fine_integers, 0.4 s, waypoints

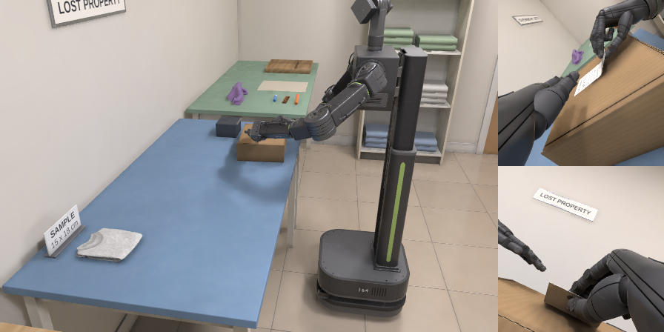R 483 -4 110, 78 41 -48, 53 -2 85, 0, tips 14 33 104, 20 42 105, 6 42 104, -9 36 47, -18 35 43. L 532 148 85, 12 -34 -93, -29 88 -36, 25, tips 47 -87 62, 23 -120 81, 4 -129 85, -15 -122 82, -33 -103 72. Base. Camera 227 1909 821, 17 -89 -42, -98 -19 -1
48302,-410,11018,15066,18700,13063,0,1358,3341,10410,2002,4217,10534,601,4181,10449,-866,3565,4723,-1823,3486,4305,53159,14754,8533,-4840,29865,-5597,2474,4681,-8727,6243,2281,-12032,8090,360,-12890,8537,-1483,-12198,8160,-3330,-10334,7177,0,0,0

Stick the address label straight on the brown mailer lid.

48263,-398,10994,14748,18979,13226,0,1528,4563,9890,1841,3667,10318,500,3661,10174,-804,3423,4763,-1758,3392,4394,53230,14698,8510,-4884,29850,-5562,2480,4787,-8719,6270,2265,-11974,8184,361,-12905,8521,-1474,-12183,8152,-3326,-10345,7192,-31,-49,-1
